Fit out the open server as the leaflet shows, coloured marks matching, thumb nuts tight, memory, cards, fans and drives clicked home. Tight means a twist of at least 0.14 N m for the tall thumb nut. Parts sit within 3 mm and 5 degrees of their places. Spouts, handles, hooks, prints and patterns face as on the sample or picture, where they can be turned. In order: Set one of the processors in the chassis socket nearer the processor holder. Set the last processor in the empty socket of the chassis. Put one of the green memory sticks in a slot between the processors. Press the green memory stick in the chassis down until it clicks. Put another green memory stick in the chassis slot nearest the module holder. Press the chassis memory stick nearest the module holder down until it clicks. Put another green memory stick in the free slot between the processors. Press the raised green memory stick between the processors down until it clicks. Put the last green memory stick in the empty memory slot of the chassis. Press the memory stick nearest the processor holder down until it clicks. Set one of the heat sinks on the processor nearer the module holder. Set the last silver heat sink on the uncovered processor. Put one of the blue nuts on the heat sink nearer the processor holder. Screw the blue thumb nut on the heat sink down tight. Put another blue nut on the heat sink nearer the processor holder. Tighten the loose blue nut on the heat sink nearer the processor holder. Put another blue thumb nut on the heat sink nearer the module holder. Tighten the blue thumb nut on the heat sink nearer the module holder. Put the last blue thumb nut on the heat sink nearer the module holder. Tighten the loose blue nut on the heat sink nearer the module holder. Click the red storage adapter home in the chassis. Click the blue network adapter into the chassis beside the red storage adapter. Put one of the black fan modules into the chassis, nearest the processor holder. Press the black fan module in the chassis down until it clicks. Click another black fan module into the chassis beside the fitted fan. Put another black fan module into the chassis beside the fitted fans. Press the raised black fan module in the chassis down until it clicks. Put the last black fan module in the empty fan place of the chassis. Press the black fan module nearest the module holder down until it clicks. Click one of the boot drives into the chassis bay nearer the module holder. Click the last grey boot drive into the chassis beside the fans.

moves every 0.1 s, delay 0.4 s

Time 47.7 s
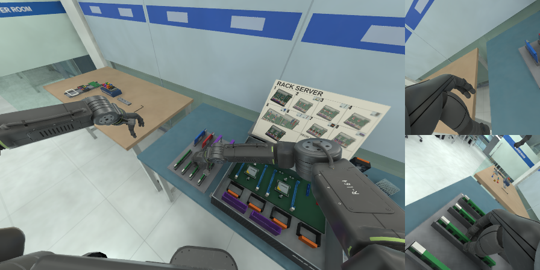C546 R495651340499600501417499556003t513532606i520547606m505547606r492534556l483533550e576575299 L428604358500600500493500400057t513496605i520425605m506426605r492466556l482467550e382545275

Rl500500498
Rr500497500
Rt502519492
hold
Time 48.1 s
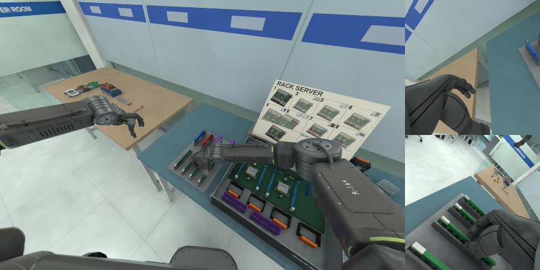C546 R495651340499600501417499556001t512533605i519546605m505547606r492534553l483533548e576575299 L428604358500600500493500400057t513496605i520425605m506426605r492466556l482467550e382545275

Rr500498501
Rr500498502
hold
hold
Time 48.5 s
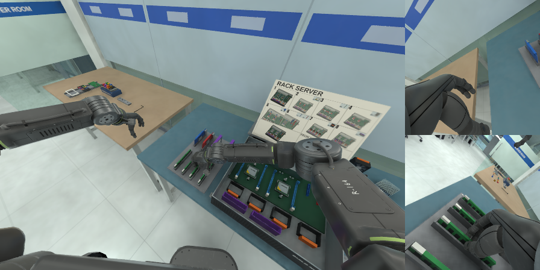C546 R495651340499600501417499556000t513534604i520547605m505547606r492531553l482533547e576575299 L428604358500600500493500400057t513496605i520425605m506426605r492466556l482467550e382545275

hold
hold
hold
R501487498
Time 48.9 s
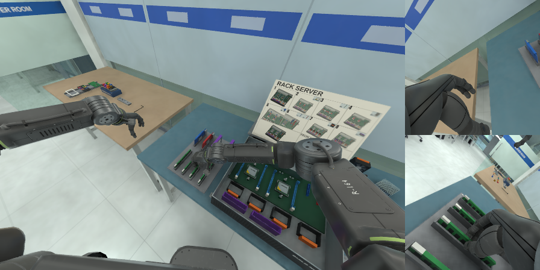C546 R495651340500600501417499556000t513534604i520547605m505547606r492529554l482533547e576575299 L428604358500600500493500400057t513496605i520425605m506426605r492466556l482467550e382545275

R503473498
R509456497
R518448495e524466499
R533450492e536463492
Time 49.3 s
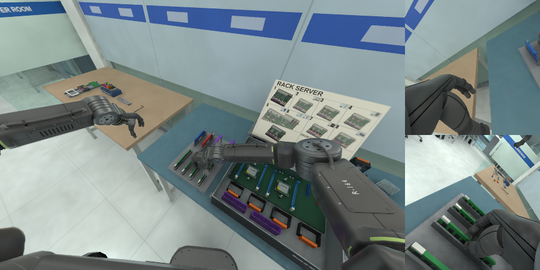C546 R495651340499600501417499556000t513534604i520547605m505547606r492529555l483533547e576575299 L428604358500600500493500400057t513496605i520425605m506426605r492466556l482467550e382545275

R546458489
R557470487499500500500
R563479486
R566488485
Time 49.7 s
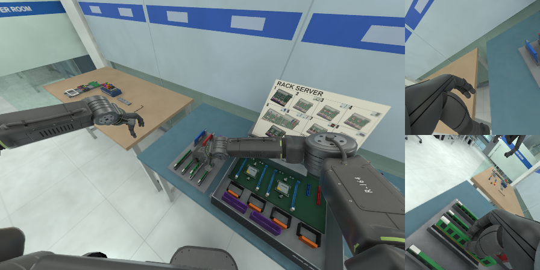C546 R497639339499600501417499556000t512534604i520546605m505547605r492529555l483533547e581568299 L428604358500600500493500400057t513496605i520425605m506426605r492466556l482467550e382545275

R566493485e547487461
R567497485e542490459
R567499485e538491458
R567500485
